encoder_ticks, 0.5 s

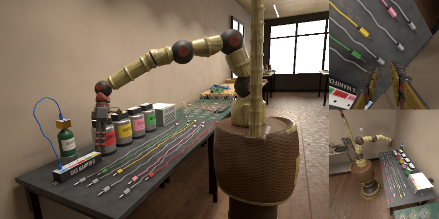R joints -30 22 65 29 26 63 -27, 596 457 910, -15 37 -92, -68 64 37, 28. Torso joints 206. Base. Camera -141 1105 1265, 50 -84 -21, -87 -50 -6
1704,2295,2792,2380,2349,2760,1741,28,206,0,0,2048

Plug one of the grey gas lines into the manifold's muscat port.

1603,2412,2721,2323,2127,2758,1569,28,206,0,0,2048
